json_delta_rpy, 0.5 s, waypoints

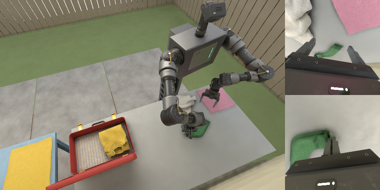R 431 -271 31, -2 -4 -100, -48 -88 5, 3. L 335 18 101, 21 -31 -93, 82 57 -1, 104. Base. Camera 626 -744 1146, -51 26 -82, 49 87 -3

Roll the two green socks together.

{"right": {"position": {"x": 9.1, "y": 15.2, "z": 22.9}, "rotation": {"roll": -8.1, "pitch": 4.5, "yaw": -0.4}, "grip": 0.01}, "left": {"position": {"x": 0.1, "y": 0.0, "z": -0.2}}}
